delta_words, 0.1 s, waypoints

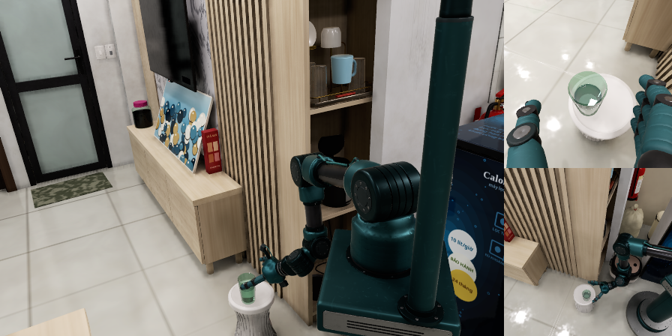R -52 1022 1316, -65 57 50, 61 0 80, 126, tips 0 -74 145, 35 72 147, 12 72 147, -12 72 147, -35 72 147. Camera 1435, -3 39 92, 100 7 0

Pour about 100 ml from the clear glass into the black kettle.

R left 19 down 48 away 13 tipaway 0 close 11t500505500i500493500m500493500r500493500l500493500
